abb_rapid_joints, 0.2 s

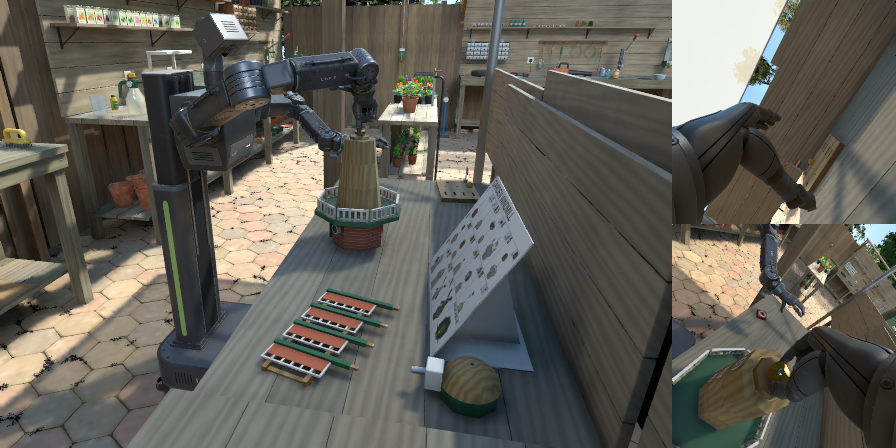R joints 121 35 -109 78 144 -73 -56, 532 -105 346, 0 0 -100, -2 100 0, 16, tips 12 19 105, 13 60 106, 5 37 58, -8 34 53, -18 34 48. L joints 75 80 -102 127 -26 -53 91, 537 323 170, 72 22 -66, -69 22 -68, 81, tips 13 19 98, 17 -97 101, 3 -98 100, -11 -98 98, -24 -96 80. Torso joints 637. Base. Camera 716 -1383 582, -18 91 -38, 98 19 0
T_ROB_R: MoveAbsJ [121.0,35.1,-109.4,77.6,144.4,-72.5,-55.6], vmax, fine, tool0;
T_ROB_R: g_MoveTo 16.5;
T_ROB_R: Set_thumb [12.0,19.5,104.6];
T_ROB_R: Set_index [12.5,59.7,106.1];
T_ROB_R: Set_middle [5.4,37.3,58.2];
T_ROB_R: Set_ring [-7.9,34.0,53.5];
T_ROB_R: Set_little [-17.9,33.6,48.2];
T_ROB_L: MoveAbsJ [75.5,80.3,-102.3,126.9,-25.7,-52.5,91.3], vmax, fine, tool0;
T_ROB_L: g_MoveTo 80.6;
T_ROB_L: Set_thumb [13.0,19.2,98.5];
T_ROB_L: Set_index [17.4,-96.6,100.9];
T_ROB_L: Set_middle [3.0,-98.4,100.4];
T_ROB_L: Set_ring [-10.9,-98.4,97.6];
T_ROB_L: Set_little [-23.9,-95.8,79.9];
Set_torso [637.1];
Set_base [0.0,0.0,0.0];

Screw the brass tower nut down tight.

T_ROB_R: MoveAbsJ [121.1,35.2,-109.5,77.6,144.4,-72.5,-55.5], vmax, fine, tool0;
T_ROB_R: g_MoveTo 19.1;
T_ROB_R: Set_thumb [5.4,18.5,104.6];
T_ROB_R: Set_index [19.6,60.1,106.1];
T_ROB_R: Set_middle [5.4,37.3,57.5];
T_ROB_R: Set_ring [-8.0,34.0,53.2];
T_ROB_R: Set_little [-17.8,33.6,48.3];
T_ROB_L: Set_index [17.6,-99.4,98.0];
